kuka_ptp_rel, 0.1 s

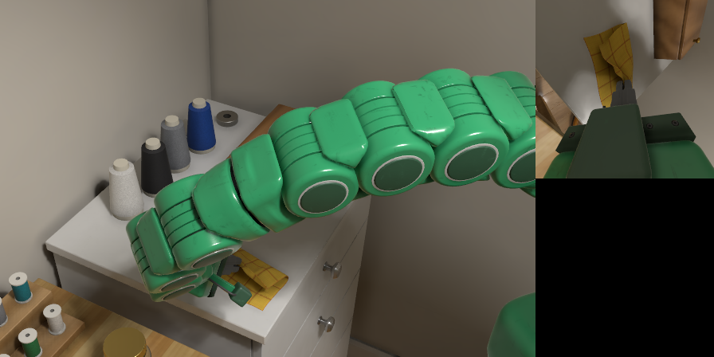R joints -63 20 -13 15 -24 30 46, 369 559 46, 51 -54 -66, 46 -48 75, 2. Camera -383 748 842, 74 -25 -62, -30 -95 2

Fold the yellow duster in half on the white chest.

PTP_REL {A1 0.01, A2 0.25, A3 -0.13, A4 -0.18, A5 0.05, A6 0.07, A7 0.37}
GRIP(1.5)
